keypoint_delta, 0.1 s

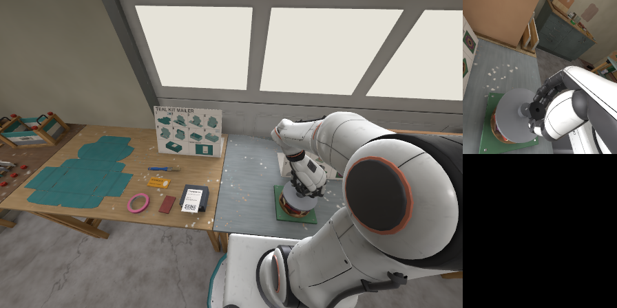R 307 615 339, 0 100 1, 81 1 -58, 38, tips 22 37 176, 34 98 178, 9 96 177, -14 61 79, -31 60 72. Base. Camera 799, 0 76 65, 100 0 0

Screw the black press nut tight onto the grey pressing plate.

R515506500516500492492499509t501514496i499492498m500495498r500500500l501500500 B500500500
